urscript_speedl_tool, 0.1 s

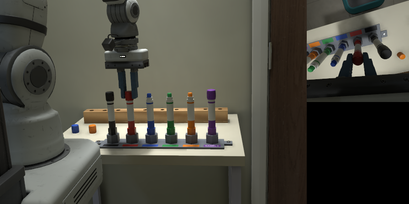R -78 207 1009, 0 100 0, -94 0 34, 21. Base. Camera 353, -1 23 97, 100 5 0

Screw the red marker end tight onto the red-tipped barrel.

speedl(in_tool([0.000, 0.000, 0.000, 0.00, 0.00, 0.00]), a=5)
rq_move(180)
set_base([0.000, 0.000, 0.00])
